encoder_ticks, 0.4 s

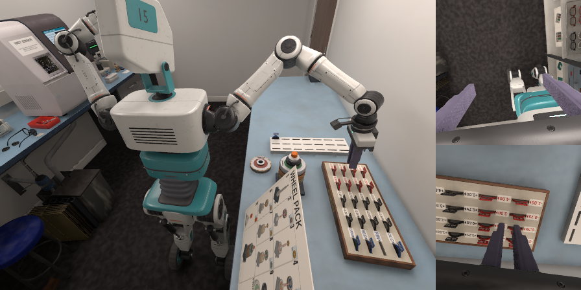R joints 140 38 84 94 55 59 -35, 65 -711 115, 3 -11 -99, 100 -3 3, 16. L joints 162 28 -118 84 149 -109 50, 335 163 433, 0 0 -100, 0 -100 0, 128. Torso joints 388. Base. Camera -566 -377 700, 75 22 -62, 20 -97 -11
3644,2476,3007,3116,2677,2724,1653,16,3886,2363,701,3002,3742,807,2618,128,388,0,0,2048

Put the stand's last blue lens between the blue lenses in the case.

3610,2352,3084,3231,2673,2770,1716,16,3886,2364,701,3002,3742,807,2618,128,388,0,0,2048
